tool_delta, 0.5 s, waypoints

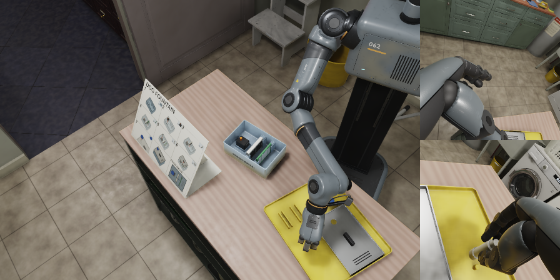R 232 1226 413, 0 100 1, -36 1 -93, 14, tips 17 30 123, 25 60 125, 6 61 125, -13 40 66. L 637 889 483, -74 57 -37, -61 -32 73, 96, tips 17 13 122, 29 -106 123, 6 -107 125, -18 -107 121. Camera 1285, -7 82 56, 100 9 0

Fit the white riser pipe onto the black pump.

R500500499500500500486t503520495i499486496m500489497r500500498 L500500500500500500500
